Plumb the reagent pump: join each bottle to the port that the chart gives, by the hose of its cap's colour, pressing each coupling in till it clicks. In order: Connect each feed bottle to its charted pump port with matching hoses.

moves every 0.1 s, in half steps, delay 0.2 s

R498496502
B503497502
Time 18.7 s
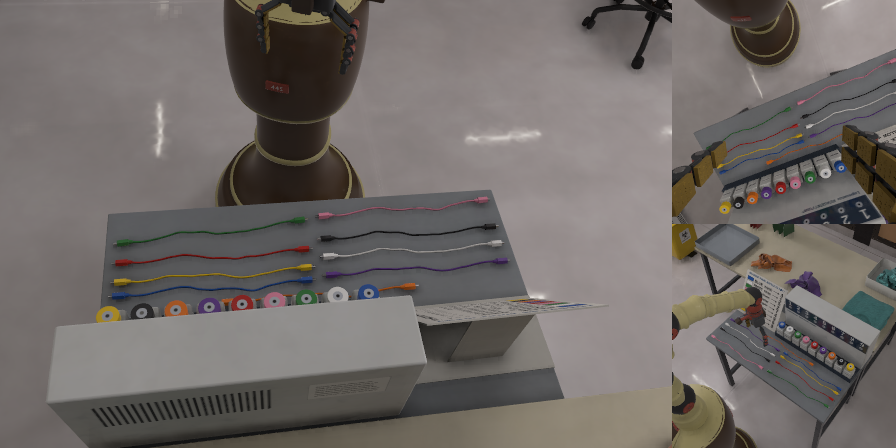C555 R502682469500600501598500479132e496567563

B510489506
B519478511
B527468515
B533462518
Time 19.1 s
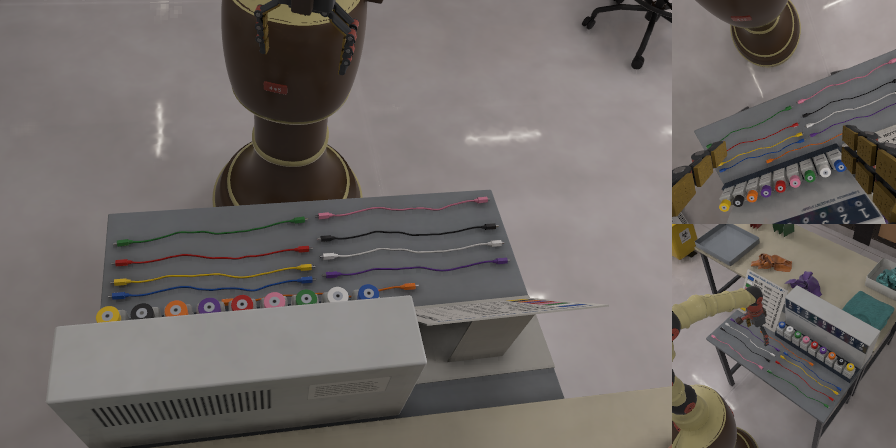C555 R500682466500600501598500481132e490568560

R496498502 B537458520
B537458520
B533462519
B527470515
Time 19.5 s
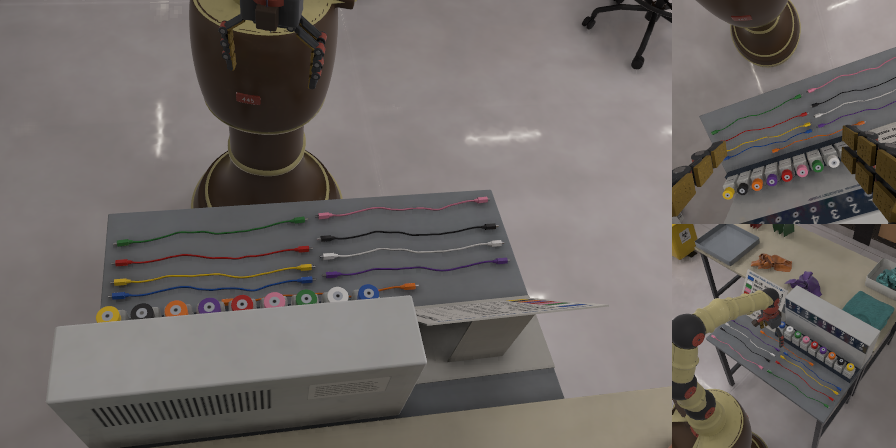C555 R486682454500600501599500487132e473568548

B519479511
B509489505
hold
hold
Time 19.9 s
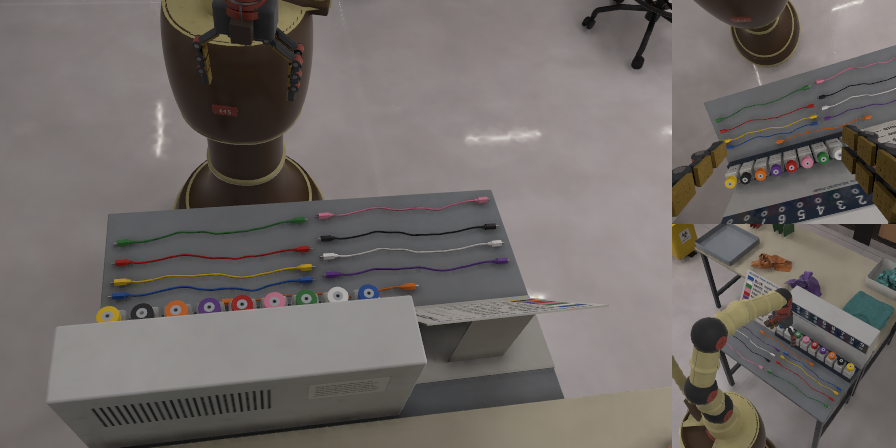C555 R479682448500600501600500490132e463567542

hold
hold
hold
hold
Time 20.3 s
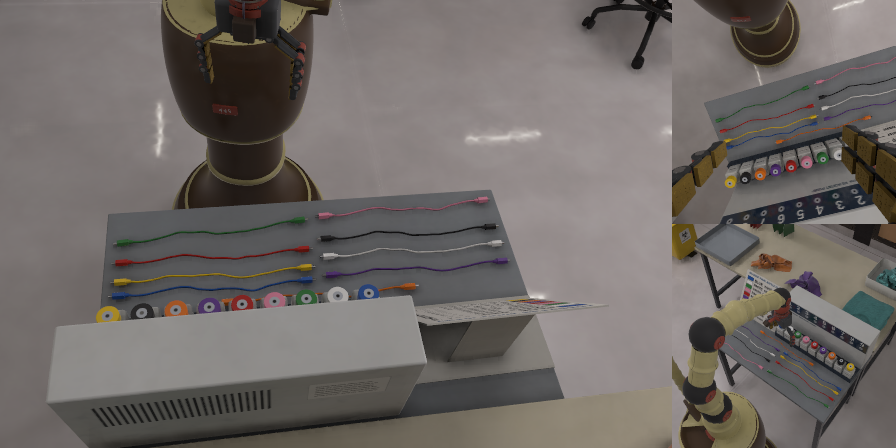C555 R480682449500600501600500490132e463567542

hold
hold
hold
hold
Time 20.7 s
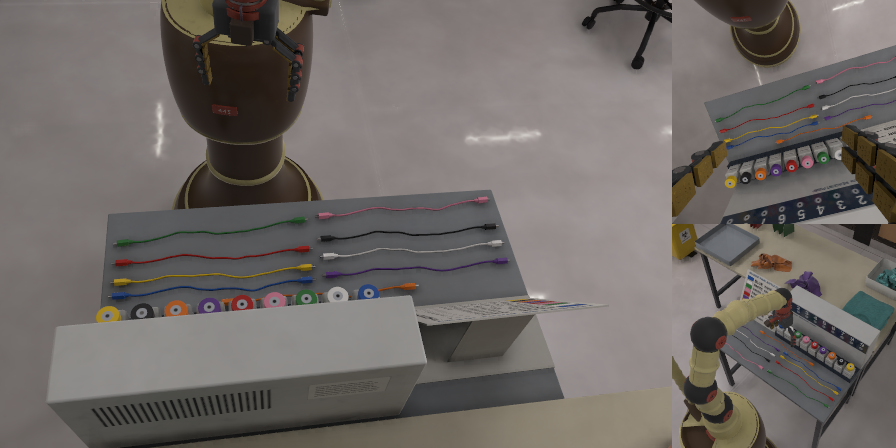C555 R480682449500600501600500490132e463567542

R498502502
R498512502e501516494
R498524504e501530494
R498534504e501540494
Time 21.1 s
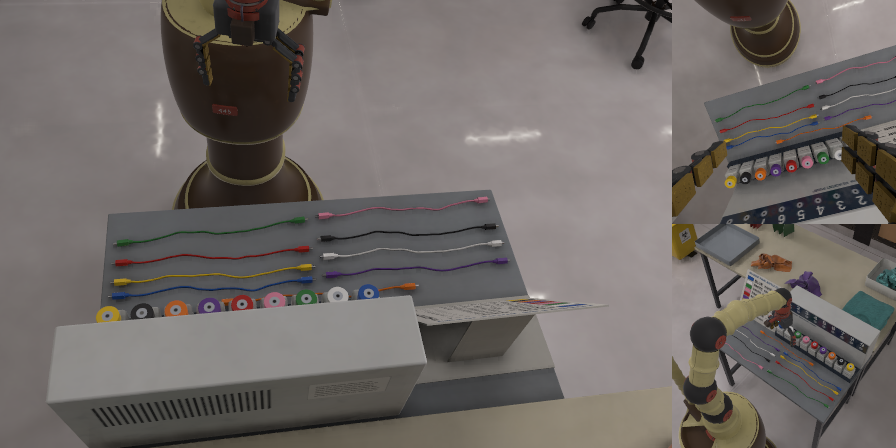C555 R480685449500600501600500490132e463568541

R498542502e501542492
R498550502e501544488
R498544502e501542492
R498538502e501542494
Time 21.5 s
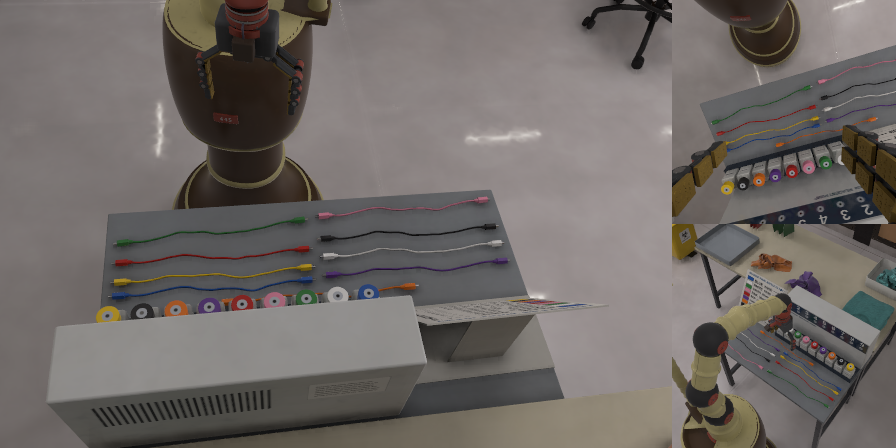C555 R480695449500600501600500490132e463577541

R498536504e500542496
R498534504e500542496
R498536502e501542494
R498538502e501542492
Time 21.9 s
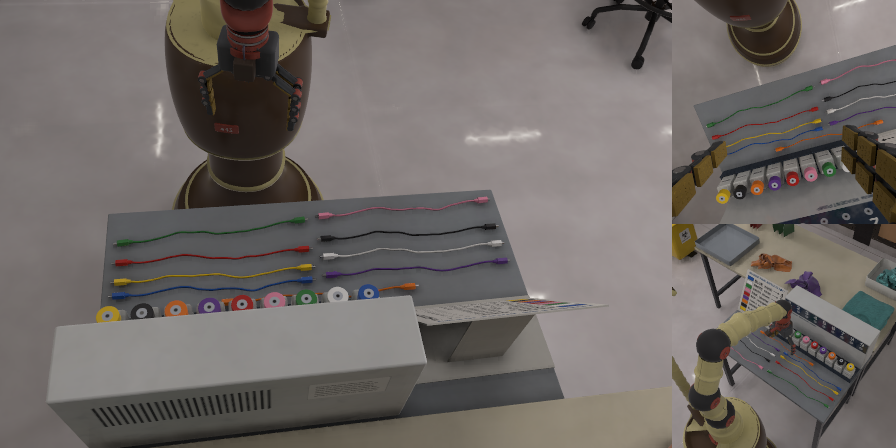C555 R480702449500600501600500490132e463586541

R498538502e501542494
R498536502e500542496
R498538504e501542494
R500536504e501540494
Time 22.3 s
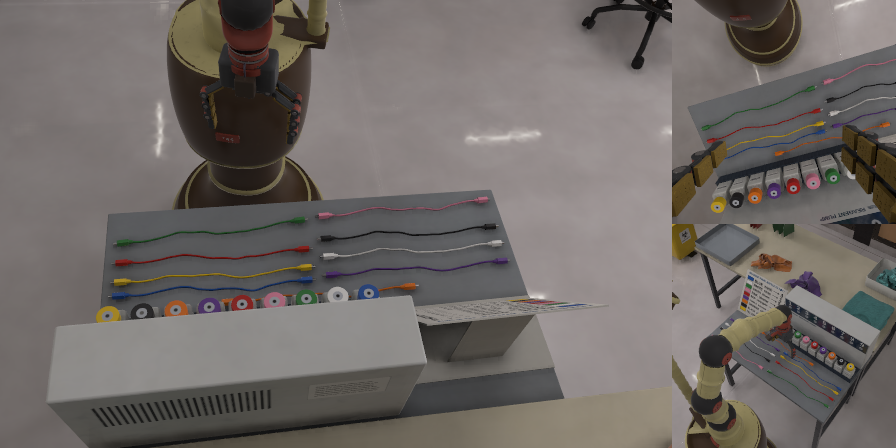C555 R480711449500600501600500490132e463595541

R500536502e501540494
R498534502e501542494
R498536502e501542494
R498536502e501542494
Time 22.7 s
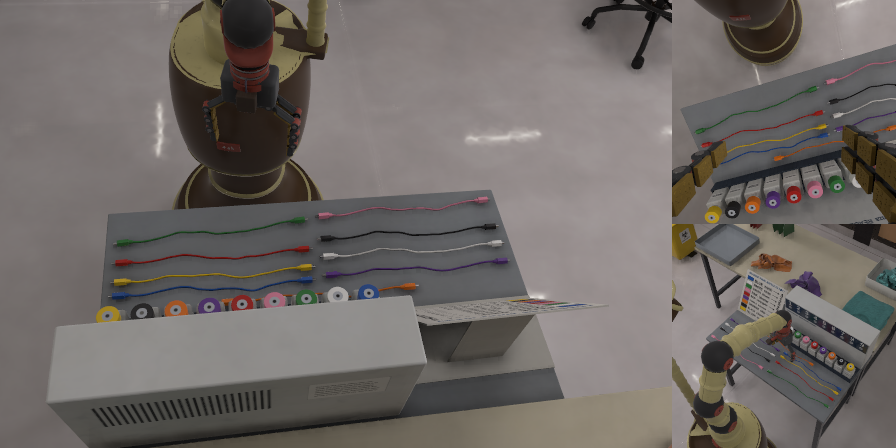C555 R480720449500600501600500490132e463604541

R498530502e500540496
R498520502e500534500
hold
hold
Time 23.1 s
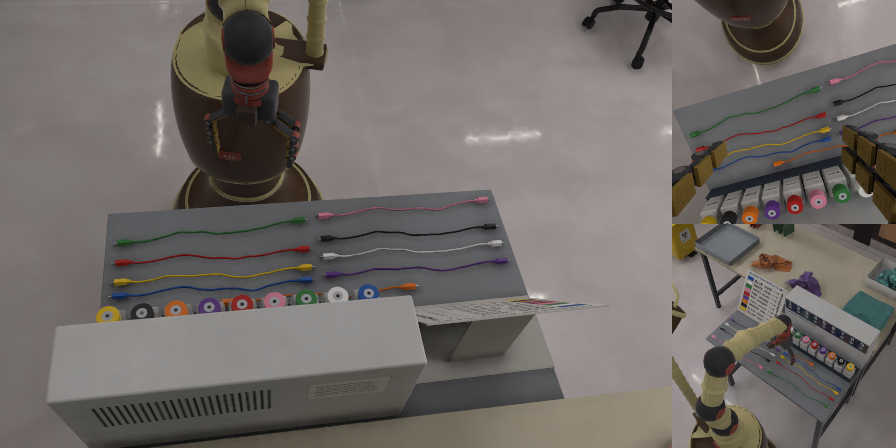C555 R480727449500600501600500490132e463612541

hold
hold
hold
R475510492500508500460
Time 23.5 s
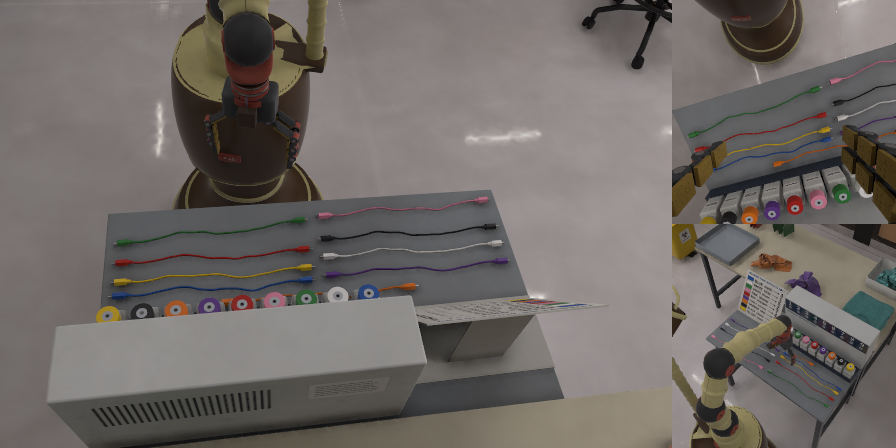C555 R480727449500600501600500490132e463612542

R446524477500518500460
R421538462500532500460
R408544453498544500500
R402548452498554502460
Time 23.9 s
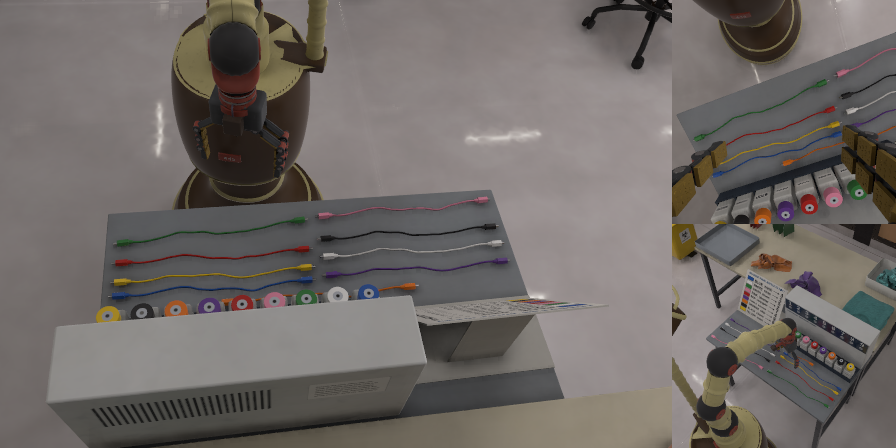C555 R470732444501600502597500477131e462614536

R400548452498558502460
R400550452498562502460
R402550452498564502460
R402550452498566502460
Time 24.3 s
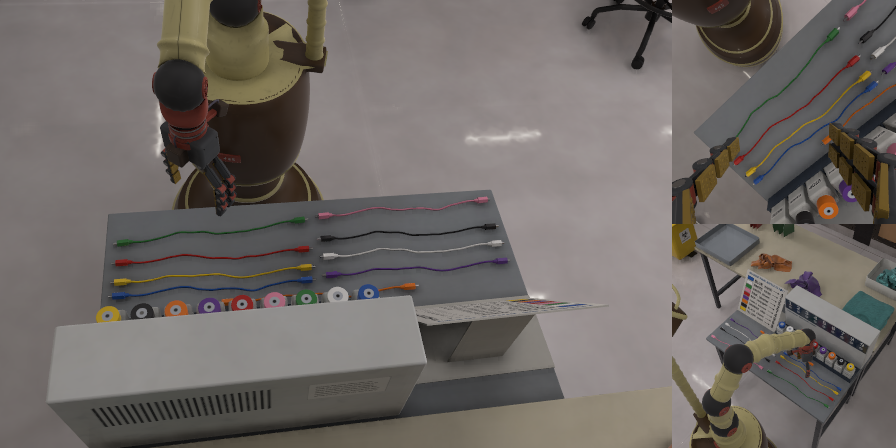C555 R449743433501600501579500438099e456619522

R402552452498564504460
R404554453498560504460
R406558453498556502460
R408560455498548502464
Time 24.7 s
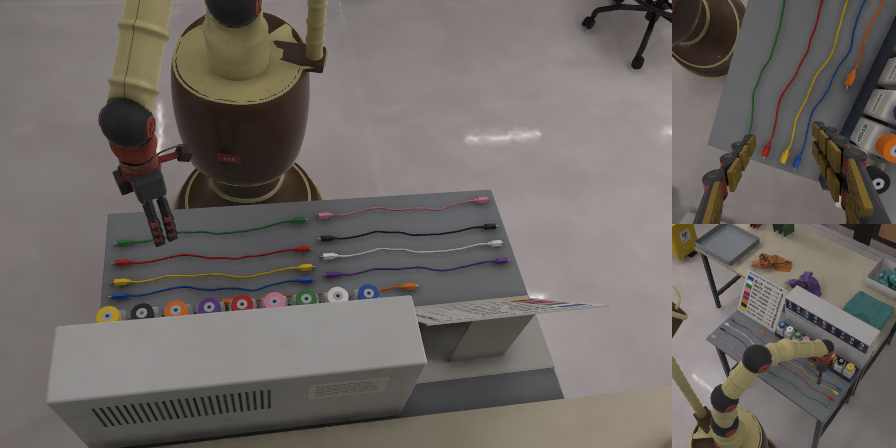C555 R426757421501600501537501407058e447627507

R412564457498538504500
R431560467498522504500
R456552478498508502500
R479528490496502502500
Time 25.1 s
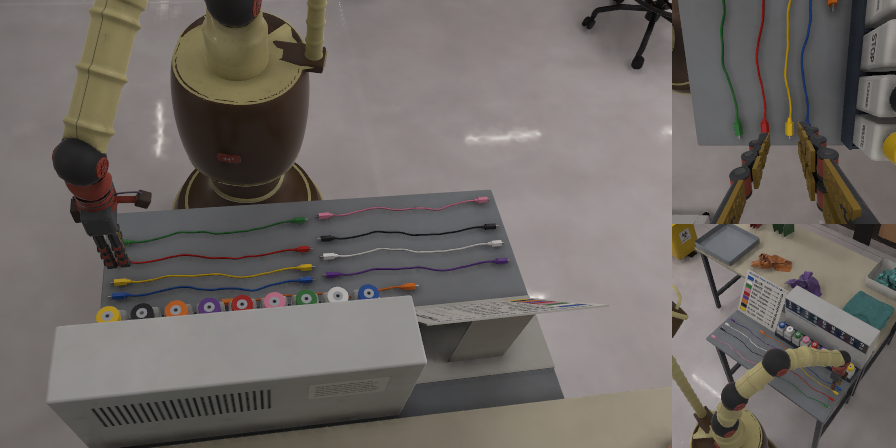C555 R411769413501600501515501401027e437638494

hold
R502496502
hold
hold
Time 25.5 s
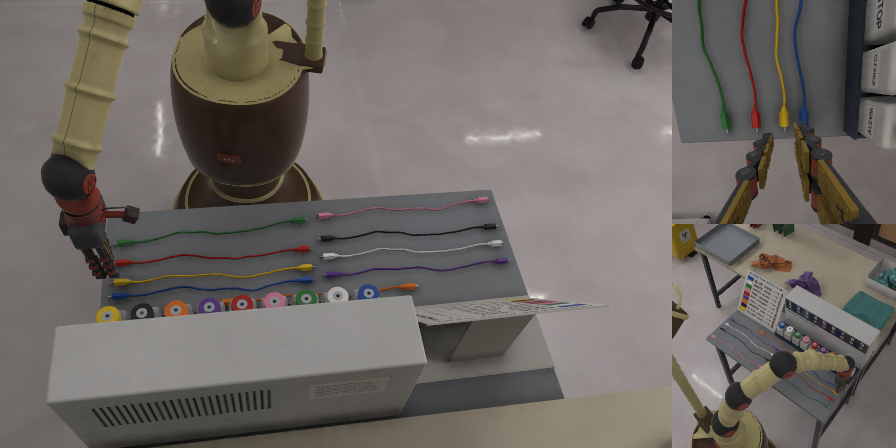C555 R408773412500600500514500401027e435640492

hold
R500494502
hold
hold
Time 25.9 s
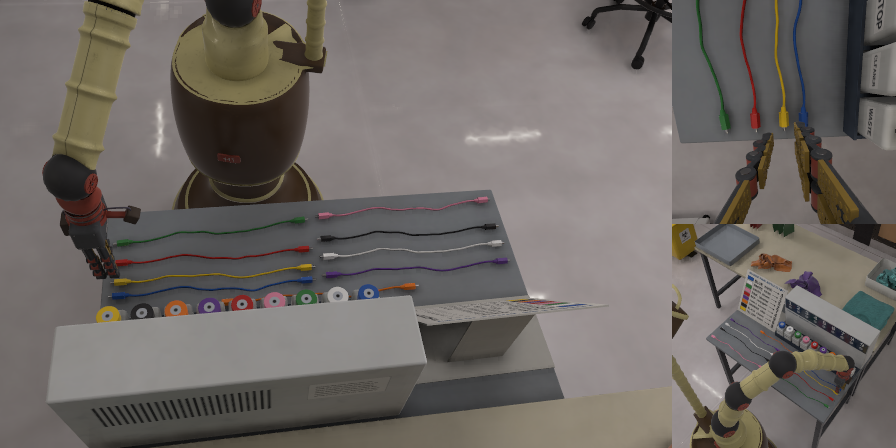C555 R408773412500600500514500401027e435640492

hold
R522512504500500500495
R541528508500500498500
R549540509
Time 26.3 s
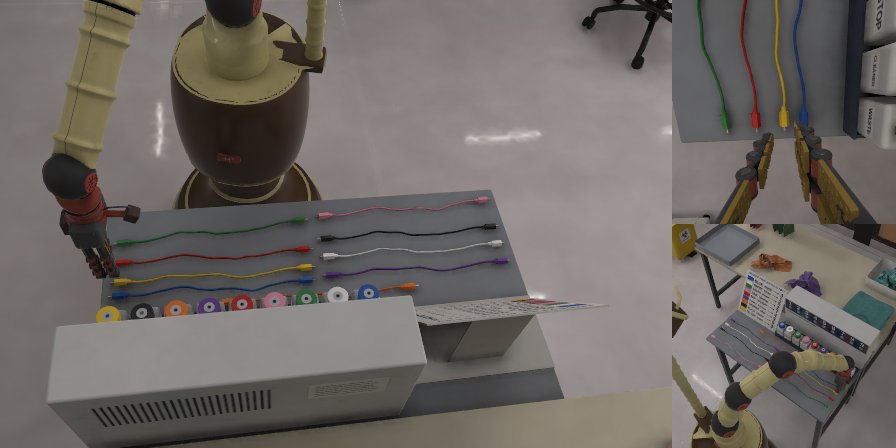C555 R411775412500600500514500401027e436640492

R544542506500500498500
R531542507
R522536504
R512528503
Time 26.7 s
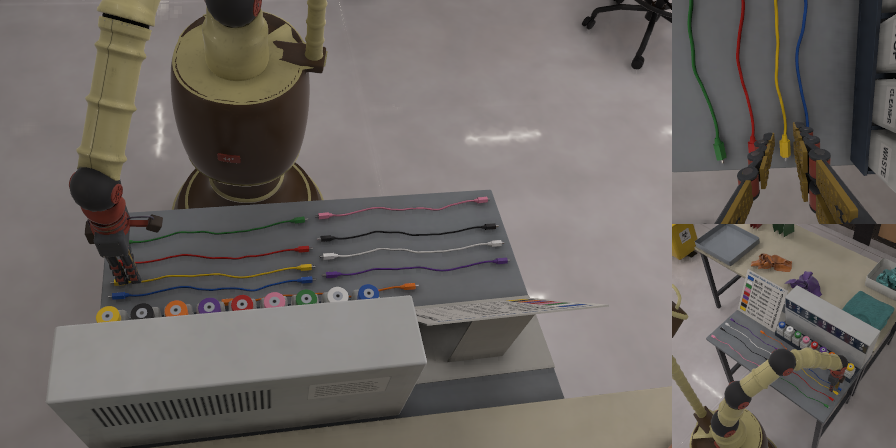C555 R419785413501600501514501401022e439644489

R504522502
R494512501
R484502500
R482498500
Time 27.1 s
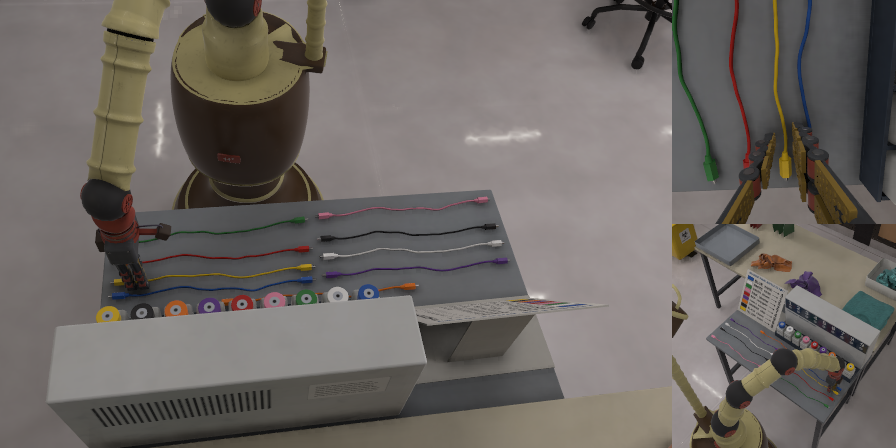C555 R419789413501600501514500401022e439646487

R482498500
R484498498
R486496499
R488496499
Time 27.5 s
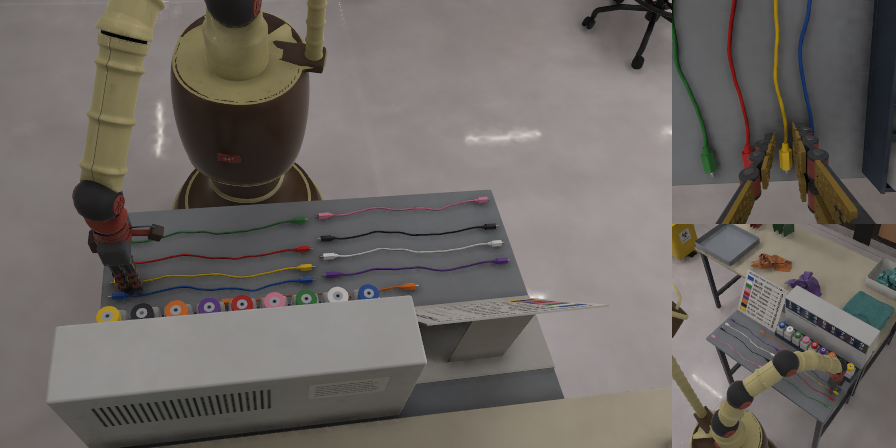C555 R415789413502600500514500401022e437647486

R490498501
R494498501
hold
hold
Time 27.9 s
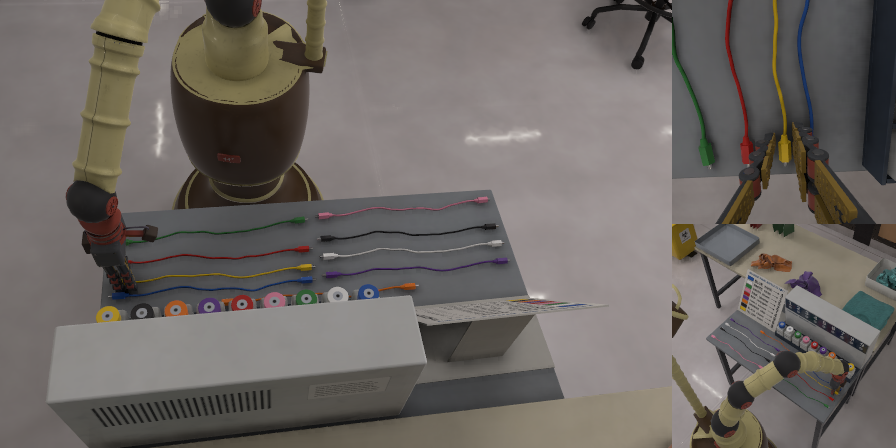C555 R414789413502600500514500401022e435647486

hold
hold
hold
R500496504
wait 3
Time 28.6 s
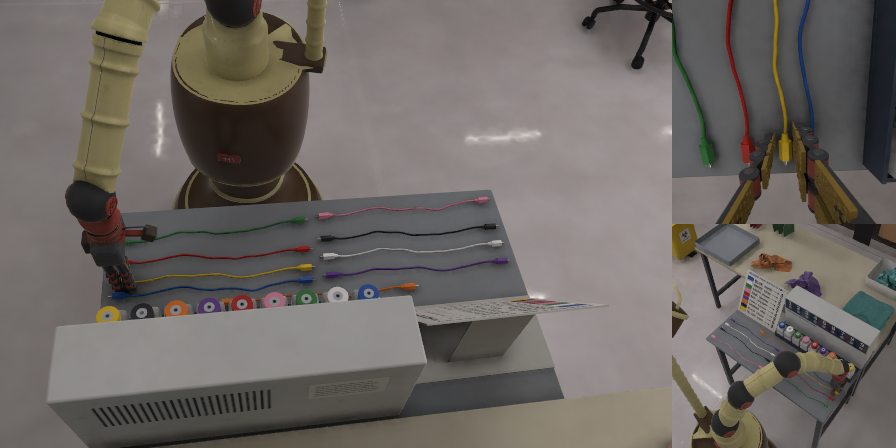C555 R414789413501600500514500401022e435647486

hold
R500496502500500500478
hold
hold
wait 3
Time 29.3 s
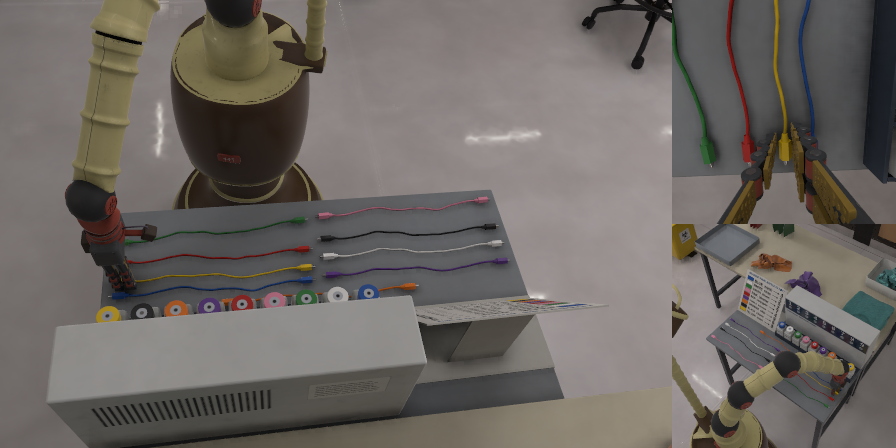C555 R414789413502600500514500401015e435647486

hold
hold
hold
hold
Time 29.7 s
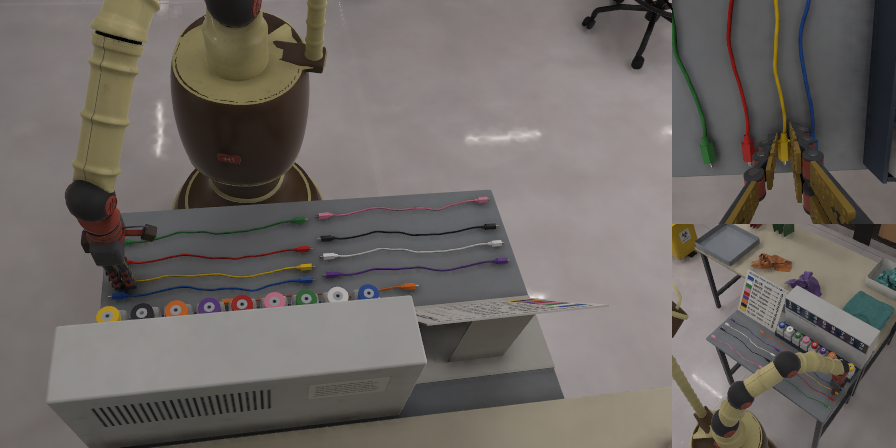C555 R414789413502600500514500401014e435647486

R500468502498502498500
R500442502495506491500
R502430504484518478500
R502440504475530465500
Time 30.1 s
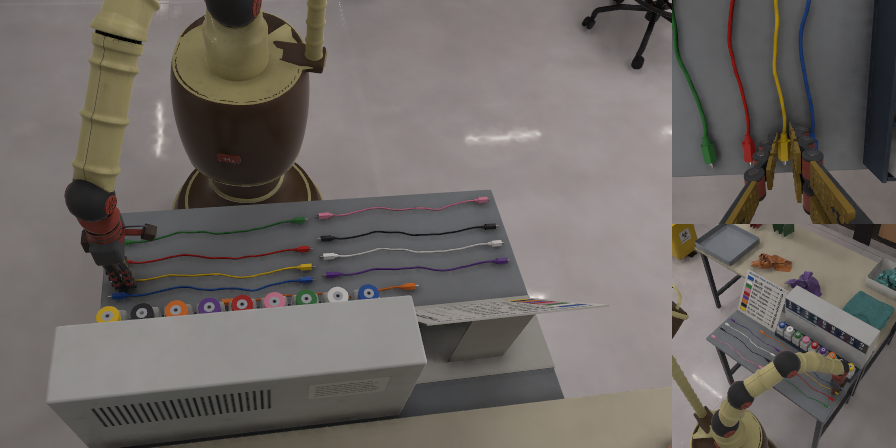C555 R413784413504600499512498401014e435644490

R500448502470534457500
R498454502470534455500
R498456500470536457500
R500458498468536457500
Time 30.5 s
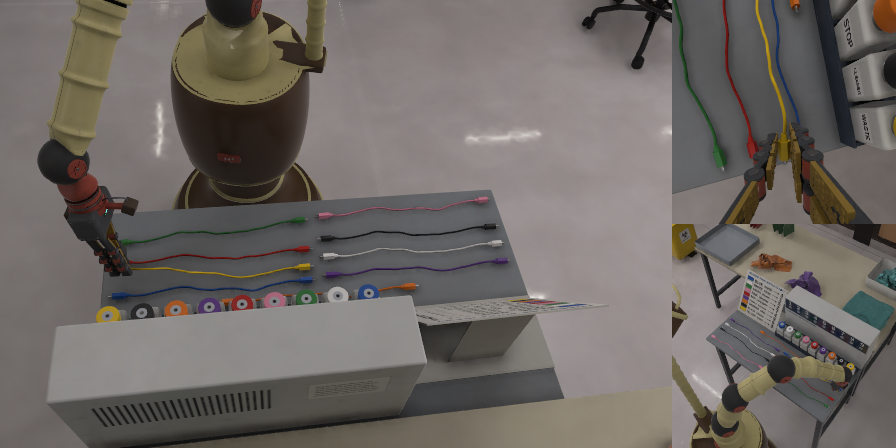C555 R414772413528593475485479403014e429637501

R500458498468536457500
R500460498468536457500
R499460494468536459500
R499464490468536459500
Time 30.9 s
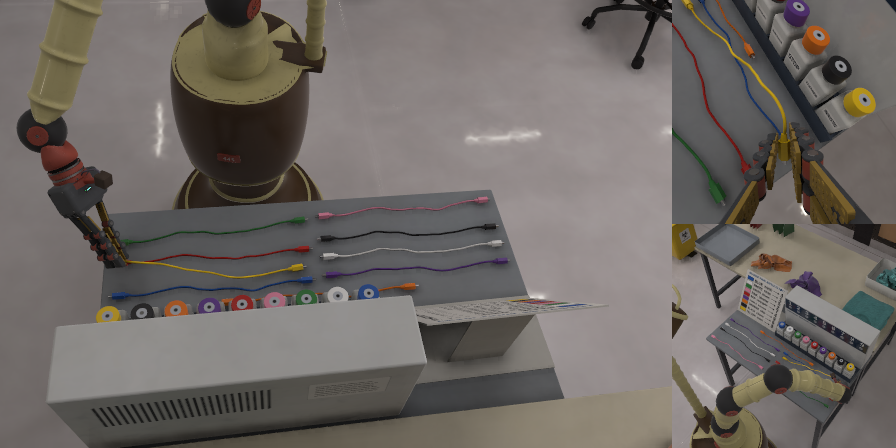C555 R413765413542576450456469416014e424637510

R500466482468536457500
R502468476468536457500
R503472472468536457500
R503476466468536457500
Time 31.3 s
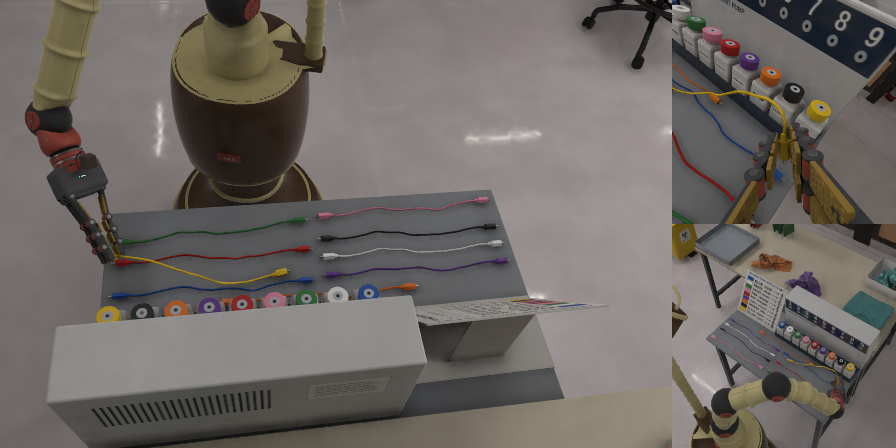C555 R413757409543544421424471442014e421642513

R504482460468536457500
R504486454468536459500
R508490442471532463500
R511494431475528469500
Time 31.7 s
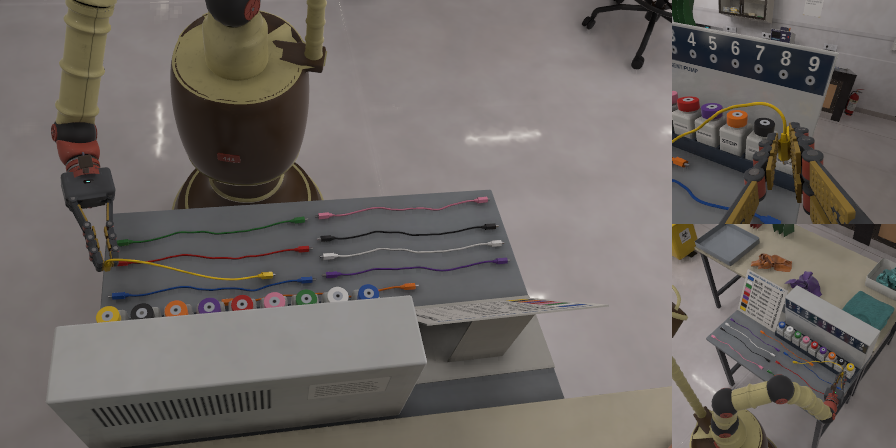C555 R413753400529512405406488469014e421651506

R515498425486518481500
R516502433
R510498461
R505498488
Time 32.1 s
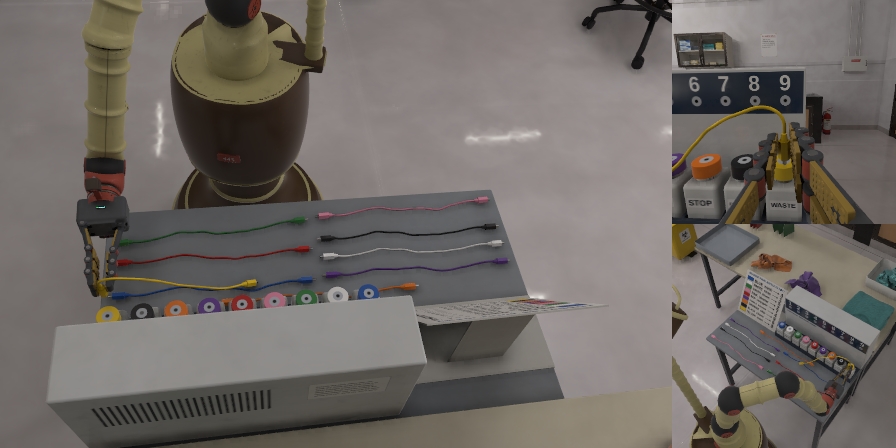C555 R415753384517498402401499483014e425660495

hold
hold
hold
hold
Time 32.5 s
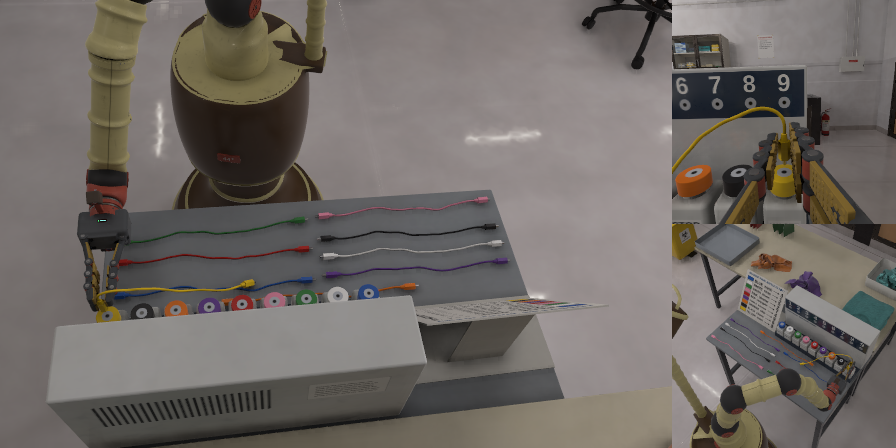C555 R416753383517498401401499483014e426660495

hold
R500496500498500500500
hold
hold
